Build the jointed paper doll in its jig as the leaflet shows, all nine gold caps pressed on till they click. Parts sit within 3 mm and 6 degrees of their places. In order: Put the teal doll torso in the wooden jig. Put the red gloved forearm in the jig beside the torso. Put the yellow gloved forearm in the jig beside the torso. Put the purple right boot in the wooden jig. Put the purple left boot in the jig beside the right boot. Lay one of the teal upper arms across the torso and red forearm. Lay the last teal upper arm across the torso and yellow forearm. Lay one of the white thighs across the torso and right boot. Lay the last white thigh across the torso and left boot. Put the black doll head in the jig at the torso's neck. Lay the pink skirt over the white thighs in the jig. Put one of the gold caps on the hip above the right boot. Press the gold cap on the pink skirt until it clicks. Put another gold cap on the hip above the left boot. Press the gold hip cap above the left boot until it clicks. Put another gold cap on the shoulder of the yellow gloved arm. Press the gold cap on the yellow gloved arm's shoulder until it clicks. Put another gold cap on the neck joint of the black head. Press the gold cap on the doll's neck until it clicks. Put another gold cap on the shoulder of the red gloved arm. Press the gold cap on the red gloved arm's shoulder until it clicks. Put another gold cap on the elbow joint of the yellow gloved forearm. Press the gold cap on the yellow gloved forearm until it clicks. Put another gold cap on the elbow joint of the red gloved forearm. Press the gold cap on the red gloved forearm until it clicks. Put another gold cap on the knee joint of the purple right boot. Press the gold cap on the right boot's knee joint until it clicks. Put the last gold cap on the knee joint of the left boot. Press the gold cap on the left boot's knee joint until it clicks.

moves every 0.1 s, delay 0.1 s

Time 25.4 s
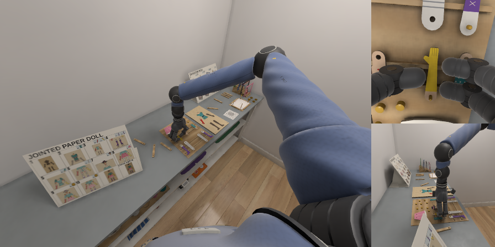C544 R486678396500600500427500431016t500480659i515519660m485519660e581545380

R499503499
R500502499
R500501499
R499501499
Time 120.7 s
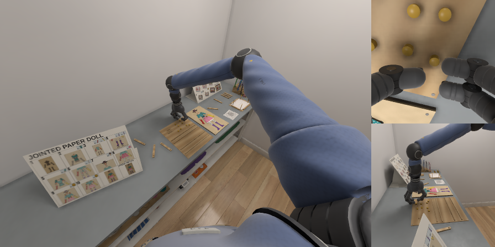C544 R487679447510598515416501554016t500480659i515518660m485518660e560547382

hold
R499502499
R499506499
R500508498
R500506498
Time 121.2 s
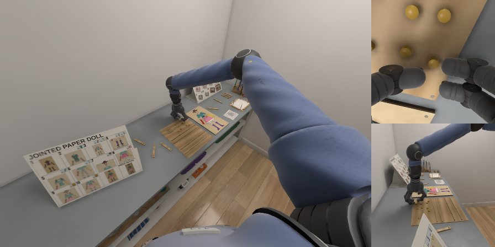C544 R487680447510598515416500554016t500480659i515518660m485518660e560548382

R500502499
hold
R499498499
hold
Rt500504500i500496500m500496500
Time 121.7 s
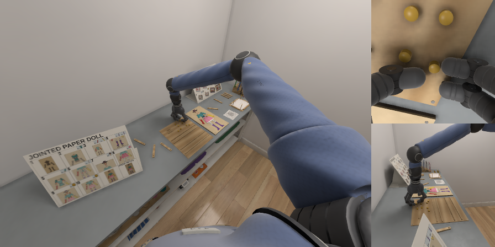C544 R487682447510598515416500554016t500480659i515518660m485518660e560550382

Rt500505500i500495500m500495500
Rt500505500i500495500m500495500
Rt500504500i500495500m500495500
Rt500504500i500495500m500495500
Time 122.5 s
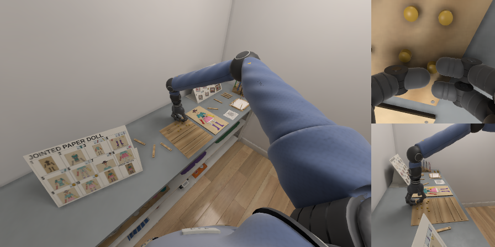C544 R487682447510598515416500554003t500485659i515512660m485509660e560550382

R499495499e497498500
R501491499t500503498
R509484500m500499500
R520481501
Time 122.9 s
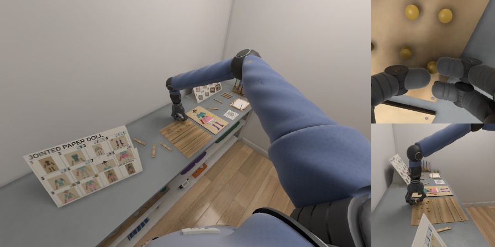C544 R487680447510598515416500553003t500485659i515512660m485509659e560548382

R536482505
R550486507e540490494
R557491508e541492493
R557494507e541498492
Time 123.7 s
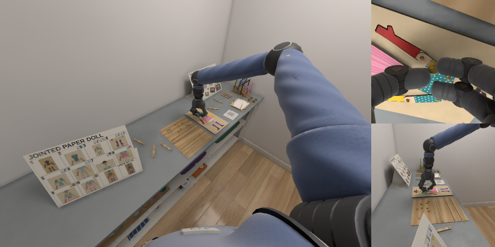C544 R529674453509598515416500553003t500485659i515513660m485509659e592541376

R532507504e517508495
R518507501e508508498
R506504500e501505500
R501500499
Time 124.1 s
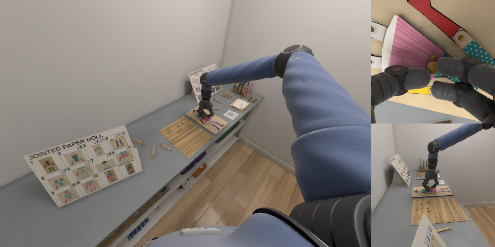C544 R541677455509599515416500553003t500485659i515513660m485509659e600542373

hold
hold
hold
R498498497
R496499495
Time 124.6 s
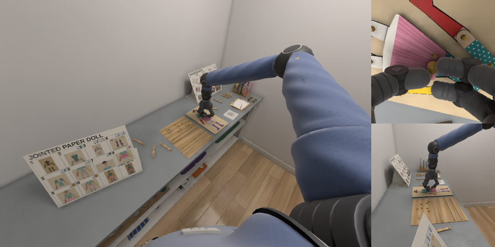C544 R542677455509598515416500554003t500485659i515513660m485509659e600542373

R496499494
R497499494
R498499497
hold
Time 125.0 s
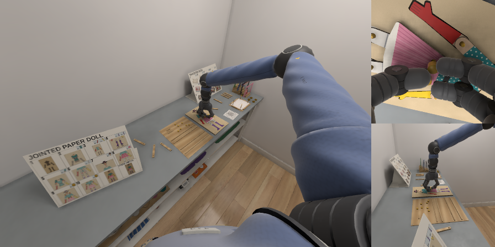C544 R540678453510598515415500553003t500485659i515513660m485509659e601542373

R499500499
R499501498
hold
R499500499
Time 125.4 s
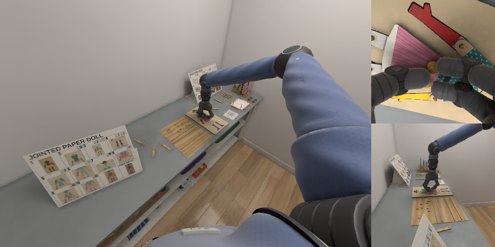C544 R540679453510598515416500553003t500485659i515513660m485509659e600543373

hold
hold
hold
Rt500501500i500498499
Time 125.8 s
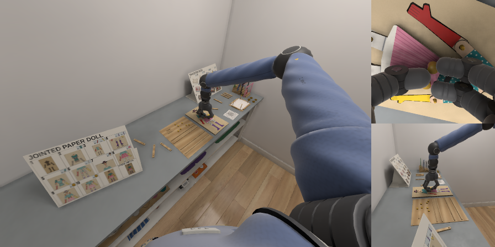C544 R540679453510598515416500554003t500486659i515513660m485509659e600543373

Rt500501500i500499500
Rt500498500i500502500m500502500
Rt500497500i500503500m500503500
Rt500495500i500505500m500505500
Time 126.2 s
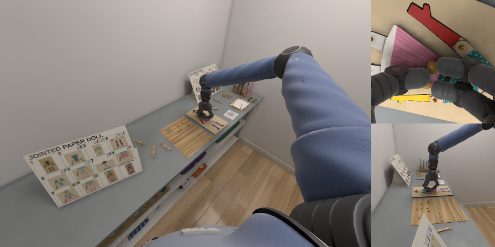C544 R540679453510598515416500554004t500485659i515513661m485509659e600543373

Ri500505500m500508501
hold
hold
Rm500502500
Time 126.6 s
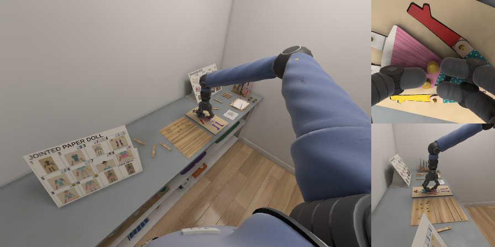C544 R540679453510598515416500554015t500480659i515518661m485517660e600543373

hold
R500496499
R500493499
R500492499
R500492499
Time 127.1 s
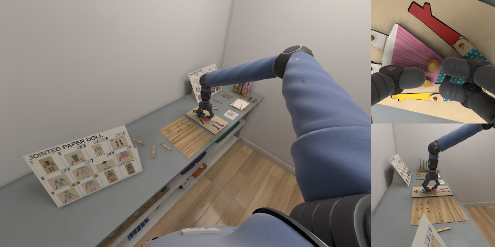C544 R540678453510598515416500553016t500480659i515519661m485518660e601542373

R502494499
R505497500
R508498500
R509498500
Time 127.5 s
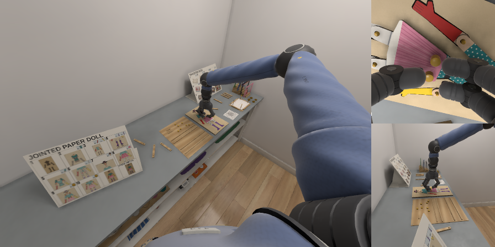C544 R542676453510598515416500554016t500480659i515519661m485518660e602542373

R508499500
R504500499
R501501499
R500502499
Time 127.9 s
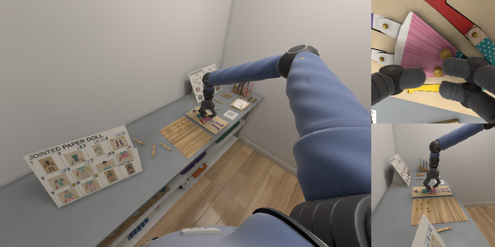C544 R545677453509598515415500553016t500480659i515519661m485518660e604542372

R500503499
R500503499
R500504498e496504502
R500505498e496505502
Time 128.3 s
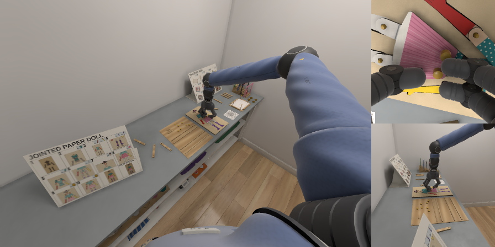C544 R545678454509598515416500554015t500480659i515518659m485518660e604543372

R500505498e496506502
Re496505502
Ri500502504
Ri500503505
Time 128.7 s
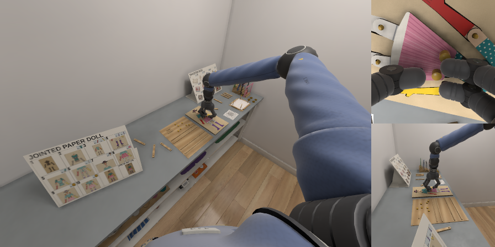C544 R545678454509599515416499554015t500480659i515517657m485518660e604543372

hold
R501500497i500504505
R501493498i500504505
R501489498i500504505
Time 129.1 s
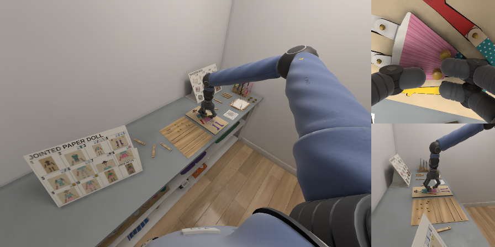C544 R545677454509599514416500554016t500480659i515519661m485518660e604542372

R500488498i500502502
R492490497i500499498
R480493494500499500500i500498497
R466496491500497500500e479500508
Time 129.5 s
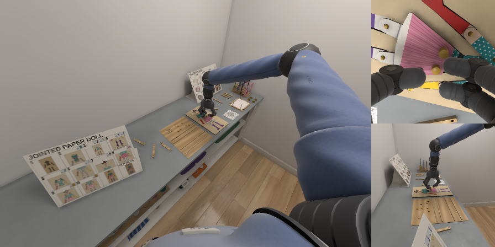C544 R541674453509599515415500553016t500480659i515519661m485518660e603541372

R454498487500496500500e470500511
R447498486500495500500e468502511
R445499485500494500500e466504511
R445500485500494500500e463505511
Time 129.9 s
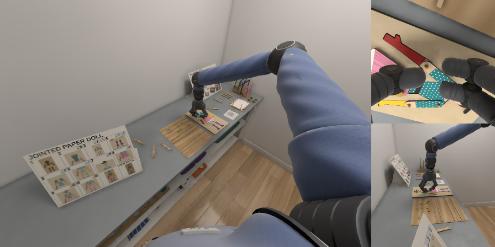C544 R520674447508598515412500547016t500480659i515519660m485518660e590540376

R446502484500495500500e463507510
R449504485500495500500e463509509
R453505487500495500500e466508507
R463506490e473508505
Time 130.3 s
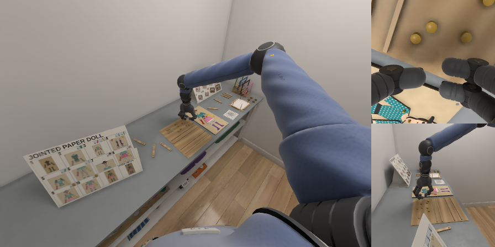C544 R501676442508598516409501540016t500480659i515519660m485518660e578541379

R476507493500498501500
R488506496
hold
R499499498
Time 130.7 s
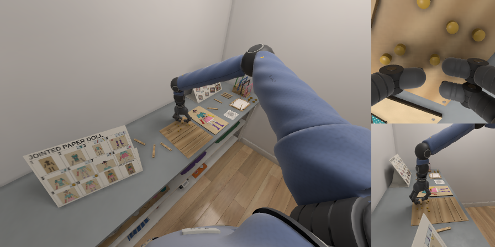C544 R492679440506599516408500538016t500480659i515519660m485518660e570544381

hold
hold
R499502499
R499506499
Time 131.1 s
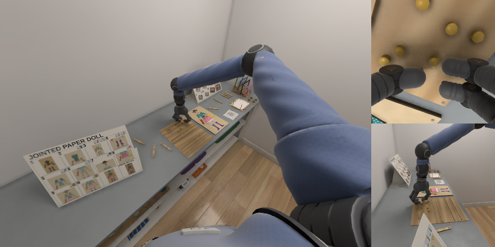C544 R492679440506599516408500538016t500480659i515519660m485518660e570543381

R499508499
R499506499
R500502499
hold
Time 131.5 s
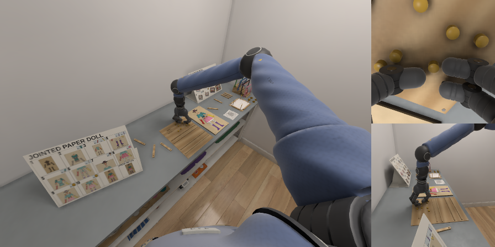C544 R491682440506599516408500538016t500480659i515519660m485518660e569546381

hold
hold
R499499499t500505500i500495500m500495500
hold
Rt500505500i500495500m500495500
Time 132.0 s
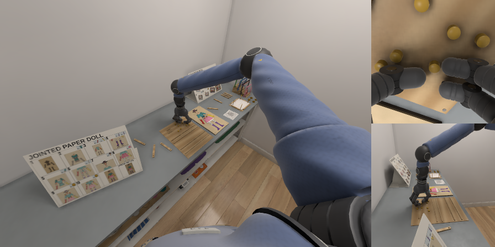C544 R492682440506599516408500538014t500481659i515518660m485517660e570546381

Rt500504500i500495500m500495500
Rt500504500i500495500m500495500
Rt500499500i500499500m500495500
Rt500500499i500498499m500500499
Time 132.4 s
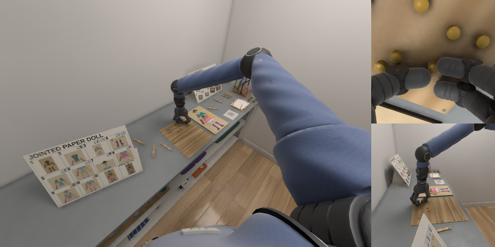C544 R492682440506599516408500538004t500486660i515513661m485511660e570546381

Rt500502498i500497498m500500499
R499497499t500503498
R499493499t500504498i500497498m500499499
R503488502501498499500m500499500
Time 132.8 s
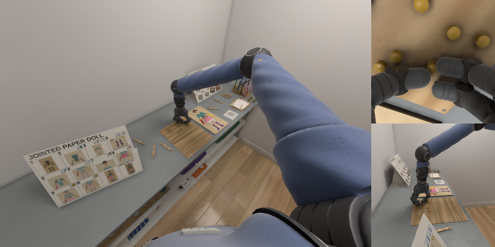C544 R491682440506599516408500538003t500486659i515513661m485509659e570546381

R510482508501495499500t500503498i500496498
R521481517500489500500e514487497
R534484527499482500500e523487495
R541488534500477500500e527491494
